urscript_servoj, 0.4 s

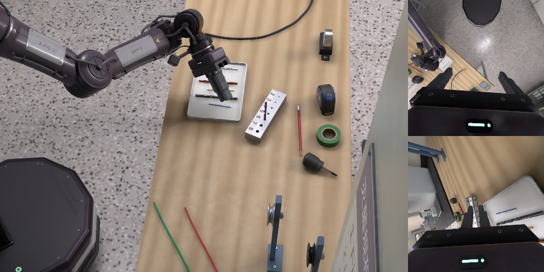R joints 40 24 -54 54 65 -94 -49, 584 -421 935, 3 -74 -68, -23 65 -72, 13. L joints 136 -6 -122 70 -75 55 160, 511 -35 1275, 0 0 -100, 0 100 0, 110. Torso joints 850. Camera -47 -1363 2295, 30 51 -80, 84 -54 -3
servoj([0.6986, 0.4163, -0.9485, 0.9471, 1.1259, -1.6412, -0.8588]) # right
rq_move(225) # right
servoj([2.3725, -0.1005, -2.1210, 1.2189, -1.3018, 0.9538, 2.7896]) # left
rq_move(0) # left
set_torso([0.850])

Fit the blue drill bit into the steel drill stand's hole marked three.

servoj([0.6821, 0.3532, -0.7509, 0.9307, 1.1696, -1.6648, -0.7652]) # right
